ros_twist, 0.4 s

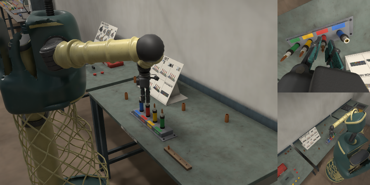R 526 -103 155, 0 0 -100, 26 97 0, 22. Base. Camera 252 -1682 957, 13 89 -43, 98 -17 -5

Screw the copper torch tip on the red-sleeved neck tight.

twist: {linear: {x: 0.002, y: -0.020, z: 0.001}, angular: {x: 0.00, y: 0.00, z: 1.85}}
gripper: {position: 0.023}
cmd_vel: {linear: {x: 0.000, y: 0.000}, angular: {z: 0.000}}
